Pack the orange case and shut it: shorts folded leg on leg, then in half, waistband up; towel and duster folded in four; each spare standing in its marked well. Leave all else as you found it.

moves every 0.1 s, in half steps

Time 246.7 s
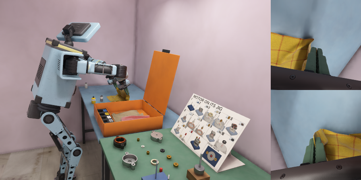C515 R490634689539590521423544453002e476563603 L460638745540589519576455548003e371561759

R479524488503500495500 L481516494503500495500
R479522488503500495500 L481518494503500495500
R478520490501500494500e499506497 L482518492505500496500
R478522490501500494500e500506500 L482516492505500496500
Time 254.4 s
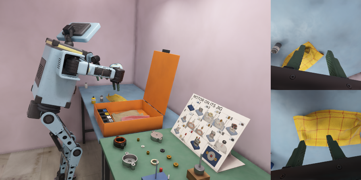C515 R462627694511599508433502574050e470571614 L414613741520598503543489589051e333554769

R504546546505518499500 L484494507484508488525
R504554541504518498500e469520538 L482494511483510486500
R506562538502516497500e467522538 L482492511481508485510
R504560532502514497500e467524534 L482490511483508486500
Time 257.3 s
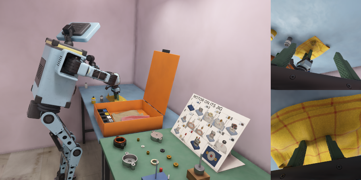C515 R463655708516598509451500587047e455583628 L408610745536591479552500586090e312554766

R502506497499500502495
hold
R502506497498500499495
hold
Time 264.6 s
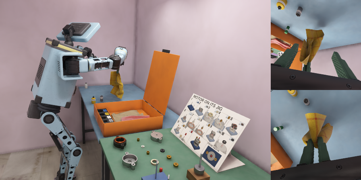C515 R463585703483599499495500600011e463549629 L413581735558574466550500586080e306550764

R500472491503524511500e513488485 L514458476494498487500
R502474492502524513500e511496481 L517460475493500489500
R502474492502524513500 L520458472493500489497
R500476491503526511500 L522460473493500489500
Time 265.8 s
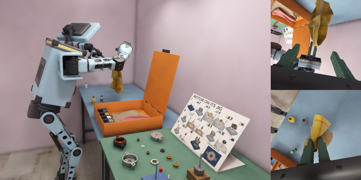C515 R464570697465592518546500589011e471549617 L429558717574552458549500587074e318547767

R500498496500510504500 L514490487e514500503
L506494494499500497500
R500496500 L501498498
hold
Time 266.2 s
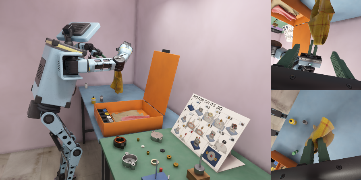C515 R464570697464591519549500587011e471549616 L430557716575550458549500587074e320547768

hold
R500500500
hold
hold
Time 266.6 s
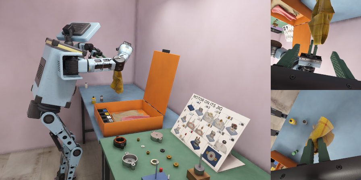C515 R464570697464591519548500588011e471549616 L430557716575550458549500587074e320547768

hold
hold
hold
hold
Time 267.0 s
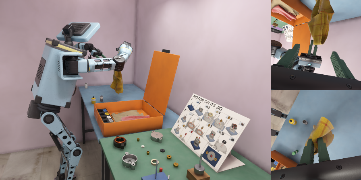C515 R464570697464591519548500588011e471549616 L430557716575550458549500587074e319547768

hold
hold
hold
hold
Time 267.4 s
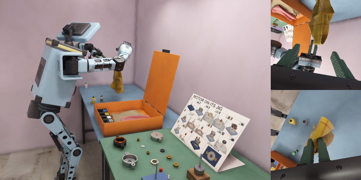C515 R464570697464591519548500588011e471549616 L430557716575550458549500587074e319547768

hold
hold
L508500502497504501500
L516502504496508502500
L525506505494512506500
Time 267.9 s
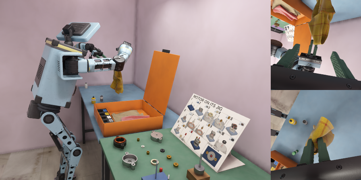C515 R463570697465591519548500587011e471549616 L431557716574550455551502586074e321548768

L531508506492516507496
L536510509491522508500
L538510510490524510500
L537510507488524509500
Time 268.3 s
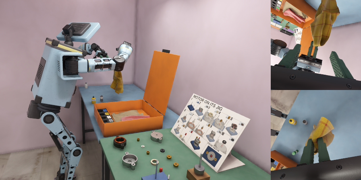C515 R463570697465591519548500587011e471549616 L439559718563551441563511577070e332550769

L535510506488524509496
L534510505488524509500
L529510505490524510500e562508492
L526510503490524510500e562506489
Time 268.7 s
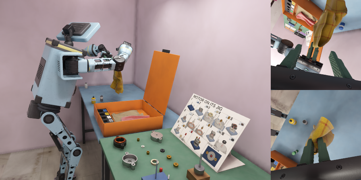C515 R464570697465591519548500588011e471549616 L446562720547549426575523562066e346553768

L524510502488524509496e563508486
L521512500488524509500
L517512498490524510500
L515510497491522508500
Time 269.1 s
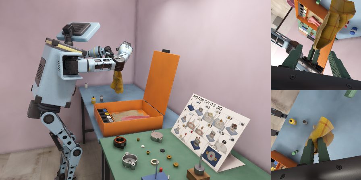C515 R464570697465591519548500588011e471549616 L450564720529545415583533545062e360555764

L515510495492518507497
L517512487495510504500
L520514477
L523514465
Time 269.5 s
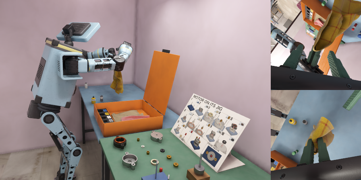C515 R464570697465591519548500588011e471549616 L454566717519542411585537536059e368557761

L526514455500500500500
L525512452e525502489
L520512456e519498490
L515508465
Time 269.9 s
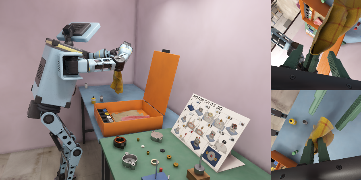C515 R464570697464591519548500587011e471550616 L459569707519542411585538536059e373558758

L511504476
L504504489
hold
hold
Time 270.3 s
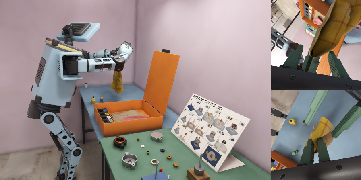C515 R464570697464591519548500588011e471549616 L461570704519542411585537536059e374558757

L500500500
hold
hold
hold
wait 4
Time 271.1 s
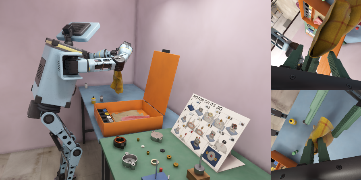C515 R464570697464591519548500588011e471549616 L461570704519542411585537536059e374558757

L500500500500500500495
hold
hold
hold
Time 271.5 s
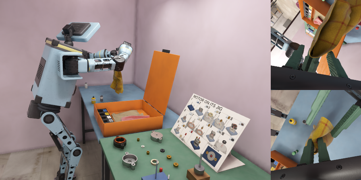C515 R464570697464591519548500588011e471549616 L461570704519542411585537536054e374558757

L500500500500500500492
hold
hold
hold
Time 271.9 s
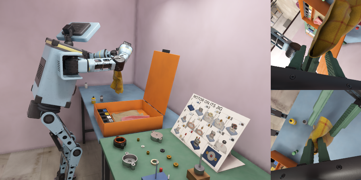C515 R464570697464591519548500588011e471549616 L461570704519542411585537536046e374558757

L500502500500500500488
hold
hold
hold
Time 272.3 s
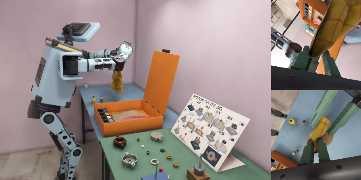C515 R464570697464591519548500588011e471549616 L461570704519542411585537536034e374558757

L500500500500500500490
hold
L500502500500500500497
hold
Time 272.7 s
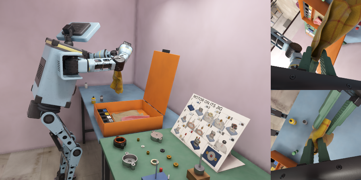C515 R464570697464591519548500588011e471549616 L461570704519542411585537536021e374559757

L498500499500500500490
L498500499
hold
hold
